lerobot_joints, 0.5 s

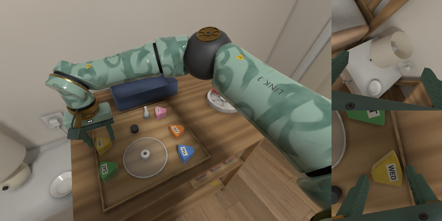R joints 117 2 -106 77 -102 92 -134, 542 38 850, 0 0 -100, 3 100 0, 56. L joints 65 127 -11 127 -103 85 57, 399 460 1166, 70 29 -66, 65 -63 42, 110. Torso joints 186. Base. Head -25 43. Camera 213 -35 1223, 66 -31 -68, -42 -91 0
{"right_j1.pos": 117.0, "right_j2.pos": 1.6, "right_j3.pos": -106.5, "right_j4.pos": 76.5, "right_j5.pos": -102.2, "right_j6.pos": 91.9, "right_j7.pos": -134.3, "right_grip.pos": 51, "left_j1.pos": 65.0, "left_j2.pos": 126.7, "left_j3.pos": -10.6, "left_j4.pos": 127.5, "left_j5.pos": -103.0, "left_j6.pos": 85.1, "left_j7.pos": 56.8, "left_grip.pos": 100, "t1.pos": 185.8, "forward.pos": 0.0, "left.pos": 0.0, "turn_left.pos": 0.0, "pan.pos": -25.0, "tilt.pos": 42.9}

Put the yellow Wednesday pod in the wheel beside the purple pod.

{"right_j1.pos": 115.2, "right_j2.pos": 1.5, "right_j3.pos": -107.2, "right_j4.pos": 76.5, "right_j5.pos": -103.0, "right_j6.pos": 90.3, "right_j7.pos": -133.3, "right_grip.pos": 51, "left_j1.pos": 64.9, "left_j2.pos": 126.7, "left_j3.pos": -10.6, "left_j4.pos": 127.5, "left_j5.pos": -103.0, "left_j6.pos": 85.1, "left_j7.pos": 56.8, "left_grip.pos": 100, "t1.pos": 185.8, "forward.pos": 0.1, "left.pos": 0.0, "turn_left.pos": 0.0, "pan.pos": -25.0, "tilt.pos": 42.9}
